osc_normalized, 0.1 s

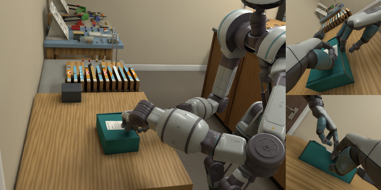R 614 3 858, 75 2 -67, 67 1 75, 16, tips 21 40 153, 30 76 154, 6 75 154. L 680 78 872, 4 -18 -98, -21 96 -19, 0, tips 44 -96 117, 41 -135 150, 7 -49 81. Base. Camera 949 1169 1610, -25 -87 -43, -97 24 9

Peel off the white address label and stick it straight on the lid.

[0.000, 0.000, 0.000, 0.000, 0.000, 0.000, 0.68, 0.000, 0.000, 0.000, 0.000, 0.000, 0.000, 0.000, 0.000, 0.000, -0.004, 0.000, 0.000, 0.000, 0.000, 0.000, 1.00, 0.000, 0.000, 0.000, -0.001, -0.009, -0.006, 0.000, 0.000, 0.000, 0.000, 0.000, 0.000]
